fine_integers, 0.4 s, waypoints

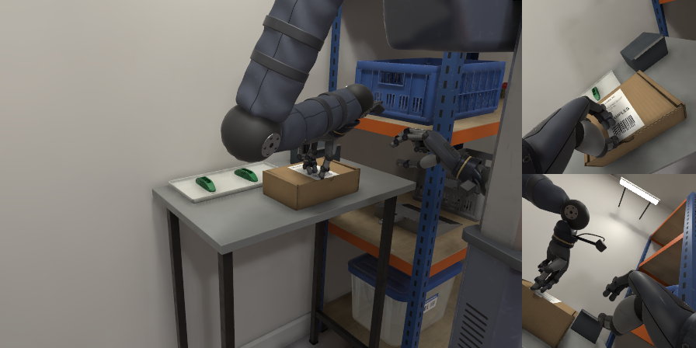R 306 -103 122, 84 42 -34, 31 16 94, 30, tips 15 25 124, 24 69 126, 6 69 125, -10 40 66, -21 39 60. L 365 92 79, 6 2 -100, -96 -26 -7, 17, tips 15 -31 125, 23 -63 125, 6 -63 125, -10 -40 66, -21 -39 60. Base. Camera -463 558 395, 88 -34 -33, -36 -93 0
30600,-10297,12190,11381,18554,12946,2968,1472,2462,12448,2396,6938,12580,638,6921,12526,-969,3987,6566,-2149,3880,5961,36512,9213,7888,-24506,18723,-553,1742,1486,-3089,12475,2344,-6331,12502,631,-6331,12485,-979,-4018,6594,-2142,-3919,5967,0,0,0

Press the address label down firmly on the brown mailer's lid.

30641,-10315,12173,11386,18555,12946,2979,1484,2440,12451,2395,6869,12580,636,6928,12523,-973,3980,6563,-2128,3877,5962,36451,9488,7082,-24505,18700,-548,1741,1470,-3098,12477,2342,-6337,12501,629,-6337,12482,-946,-4020,6611,-2142,-3927,5940,-11,1,2
